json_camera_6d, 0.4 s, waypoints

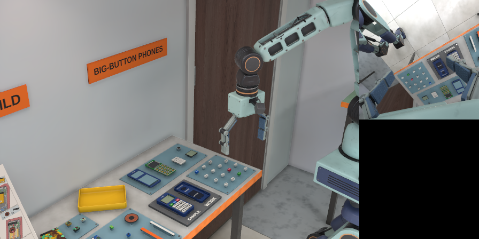R 199 82 1347, 2 89 45, -82 27 -50, 138. Base. Camera 898, 0 -90 -44
{"arm": {"position": [0.199, 0.082, 1.347], "rotation": [0.568, 0.365, -0.737, -0.823, 0.271, -0.500], "gripper": 0.138}, "base": [0.000, 0.000, 0.000]}

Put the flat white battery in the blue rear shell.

{"arm": {"position": [0.199, 0.083, 1.346], "rotation": [0.568, 0.366, -0.737, -0.823, 0.273, -0.499], "gripper": 0.138}, "base": [-0.011, 0.059, 0.000]}
